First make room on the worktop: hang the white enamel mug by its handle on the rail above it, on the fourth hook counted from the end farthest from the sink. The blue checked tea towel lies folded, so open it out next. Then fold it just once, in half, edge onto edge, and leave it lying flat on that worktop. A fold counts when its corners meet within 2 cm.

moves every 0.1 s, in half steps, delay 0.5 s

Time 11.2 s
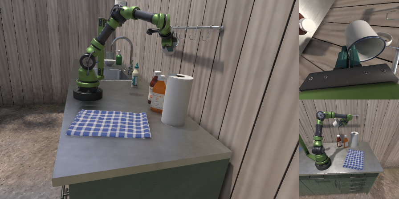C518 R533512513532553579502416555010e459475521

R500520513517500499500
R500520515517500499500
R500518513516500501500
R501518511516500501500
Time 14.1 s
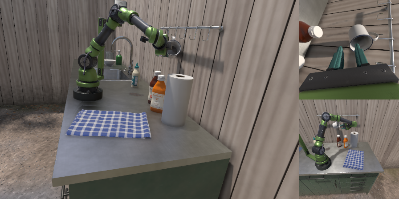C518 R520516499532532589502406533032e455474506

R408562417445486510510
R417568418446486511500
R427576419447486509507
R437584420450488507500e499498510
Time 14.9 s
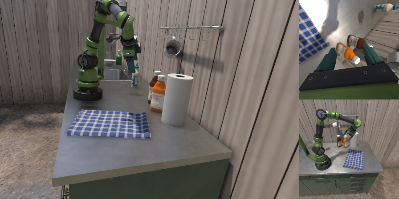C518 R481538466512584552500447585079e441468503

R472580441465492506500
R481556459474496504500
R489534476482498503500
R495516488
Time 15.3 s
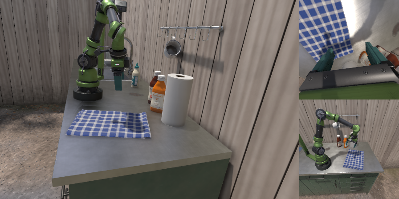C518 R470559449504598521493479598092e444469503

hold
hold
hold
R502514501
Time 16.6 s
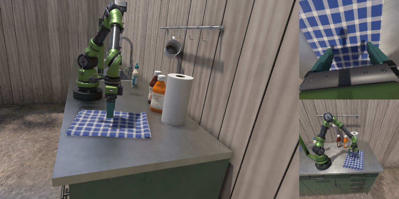C518 R466589440500600500489500599092e456477496

R504502541500536500500
R504502554500548500500
R507502559500552500500
R511502558500552500500
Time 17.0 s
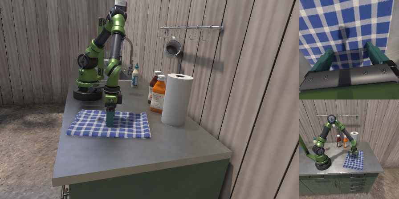C518 R466594441500600500492500600092e459480494

R516502555500554500500e512500550
R520502552500554500500e516504551
R522502551500554500500e514506550
R526502550502554501500e514508550
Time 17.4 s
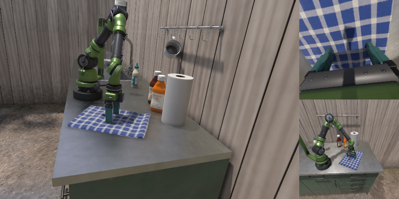C518 R467594451500600500523500597092e460478502

R533502548502552501500e516512551
R536502545500552500500e517514553
R539502543500554500500e516518555
R540502540500552500500e517522553
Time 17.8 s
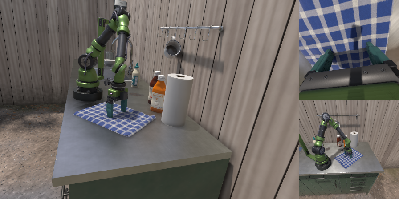C518 R471594462500600499559500581092e462478513

R536502532500542500500e514520544
R528500523500530500500e509514532
R515490513500516500500e498502520
R505474506e485490514
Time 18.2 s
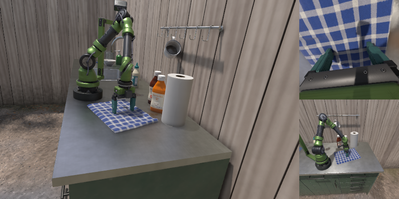C518 R478594472500600500586500552092e465481524

R500456506e471478514
R500444513500498500479e456472520
R499442537500494500500e442468532
R498448560502492501460
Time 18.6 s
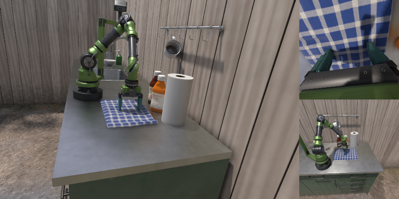C518 R484593477500600499595500531092e467483532

R496462560502492501460e433472527
R496476547500494500463e439470502
R496482541501494503500e424454449
R498482541502494501484e414450413
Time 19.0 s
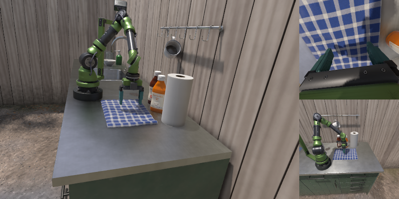C518 R484582481500600499595500533092e457478537

R501482536501494498500e425464416
R501486530500496500500e447480440
R499490518500498500500
hold
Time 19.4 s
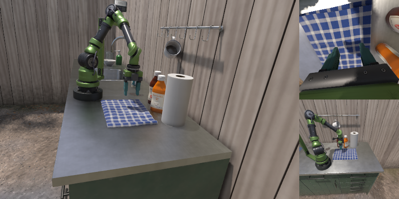C518 R483576492499600500593501537048e442470536

hold
hold
R503508505
R505520512
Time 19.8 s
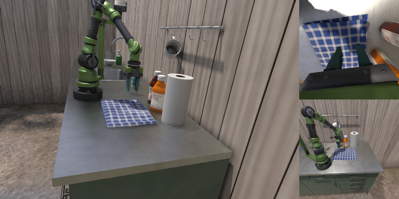C518 R483572498500600500591500541040e429464522

R507536523e537510524
R510552535e545514522
R513558540e554518529
R512558535e555522532
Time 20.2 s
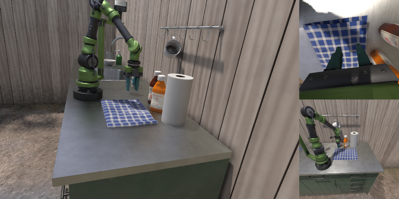C518 R484574499500600500591500541040e430464523

R507550523
R503540511500500500500
R501530504
R502522501
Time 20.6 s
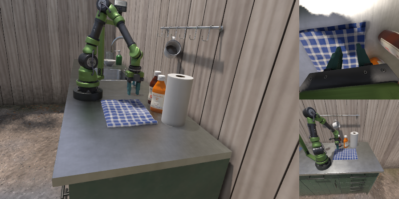C518 R486585506500600500591500541040e440468529

R500510500
R500502500
R500504500500500500494
hold
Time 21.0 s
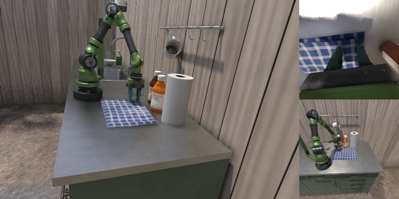C518 R487593509500600500591500541040e449472533

hold
hold
hold
R500502500500500500494
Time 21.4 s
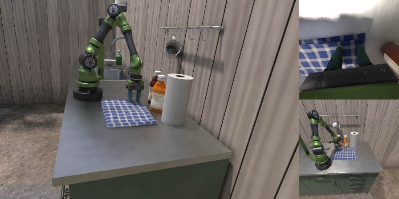C518 R487594509500600500591500541039e450472532

hold
R498502499499500502494
hold
R498502499498500499494
hold
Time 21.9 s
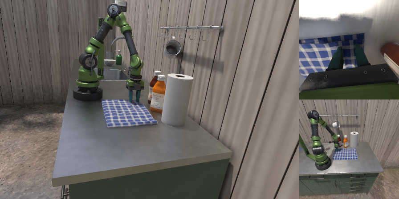C518 R487594509500600500591500541029e450472532

R498502499499500502494
hold
R500502500500500500496
hold
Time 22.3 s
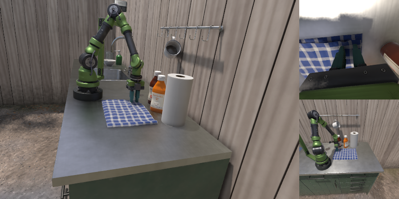C518 R487594509500600500591500541018e450472532

R498502499500500500497
hold
R498502499499500502497
hold
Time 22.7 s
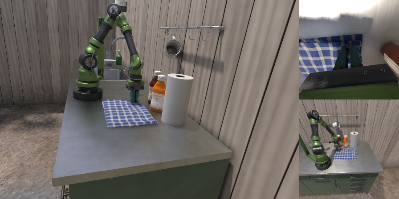C518 R487594509500600500591500541008e450472532

hold
R498502499500500500504
hold
hold
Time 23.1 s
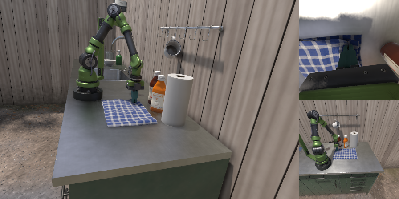C518 R487594509500600500591500541002e450472532

hold
hold
hold
hold
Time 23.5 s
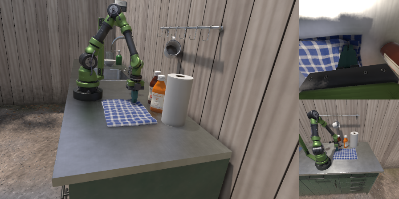C518 R487594509500600500591500541002e450472532

R499490497
R500474494
R502450486
R504430480
R502420473
R504418466e434476448
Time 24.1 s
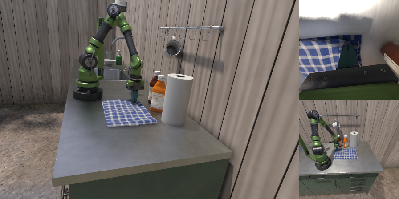C518 R487593508500600500591500541002e449472532

R506416454
R508412442
R510412434
R514414429496500499500
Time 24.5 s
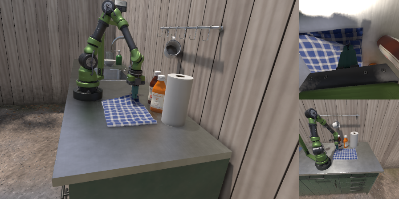C518 R487581505500600500591500541002e437467527

R515420423494498498500
R520428416490498497500
R524438409487498494500
R526444403485498493500
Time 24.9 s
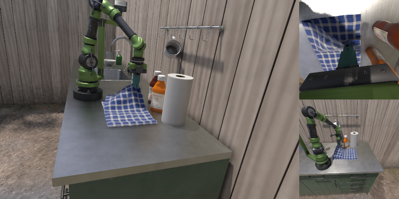C518 R489560493500600500591500541002e426464517

R529448400483496493500
R529452398481496492500
R532460397482496490500
R532468395482496490500
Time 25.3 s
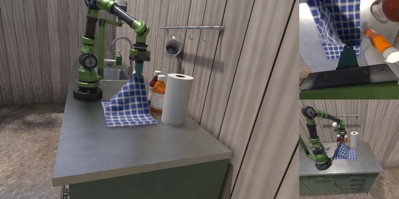C518 R493546477503600495591500542002e428464516

R534480395482496490500
R536494398484496491500
R537510400486496491500
R539524401485494493500
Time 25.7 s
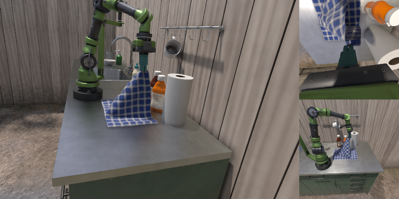C518 R499535455508598483590500544002e440467518

R540536404487494494500e558546447
R542546406490494493500e554550441
R540554412492494493500
R539558416492494493500
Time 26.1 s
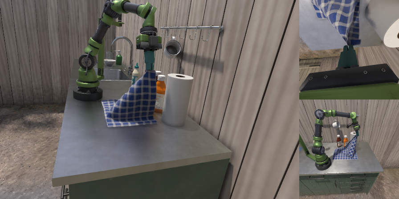C518 R507532430515595471588500547002e454473510

R536562423492492493500
R534566429494492494500
R533570435494492494500
R532574439495492494500
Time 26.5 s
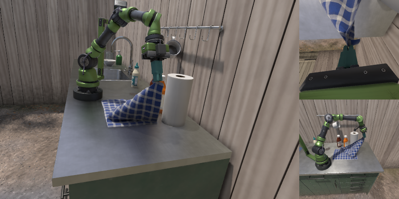C518 R514540411520592466586500550002e466484497

R530576442495492494500
R529576446495494494500
R526570456495494494500
R521562465495494494500
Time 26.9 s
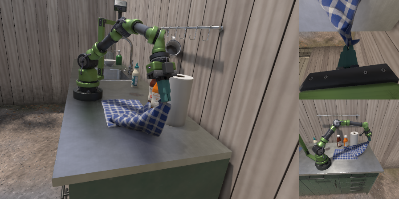C518 R521554395525589463584500555002e471497483

R516554474493496496500
R513550479493498496500
R512548483495498496500
R509546484495498496500
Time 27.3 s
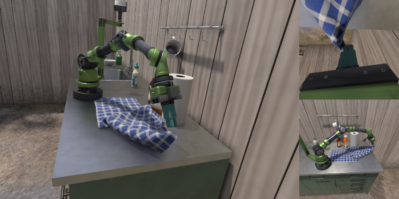C518 R528572381530587461580499560002e472512470

R508538488494498498500
R505528489496498499500
R504514495
R501506498498500499500
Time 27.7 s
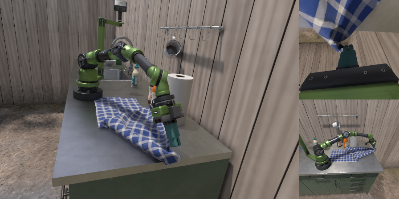C518 R531583376534584458578499562002e472522465

hold
hold
R500498500500500500538
hold
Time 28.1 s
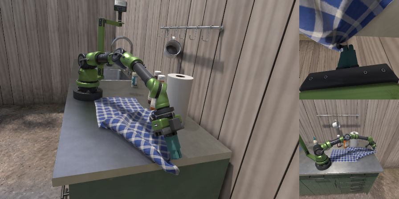C518 R532589373535583456578500563002e471527463

R500496500
R500496500
R500496500
R499496502
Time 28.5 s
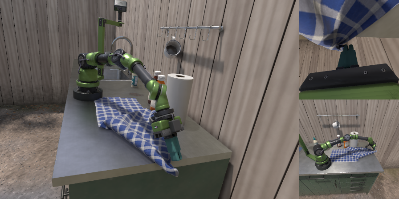C518 R532589374535582456578500563002e472527464

R494486505
R491474508
R483452514
R475436520502500501500
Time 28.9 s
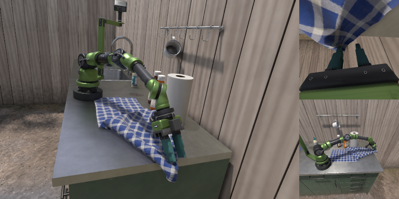C518 R532589374535582456578500563040e472526464

R466428529504500501500e495424538
R458430540507502504500e495424544
R453438557512506508500e491424550
R445446571517510512500
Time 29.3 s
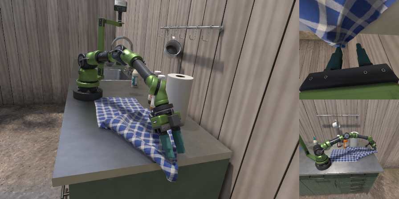C518 R529581376535582456578500563040e471518467

R437450581522512515500
R433452588524512516500
R432454590524512516500
R434454591526512516500
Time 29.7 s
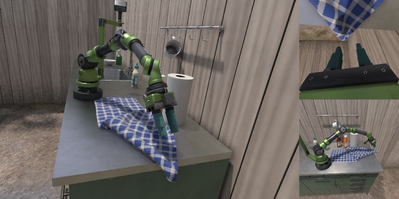C518 R521568384532585459579499561040e470501476

R434454591526512516500
R433454588524512516500
R437456589524512516500
R442464593522512515500
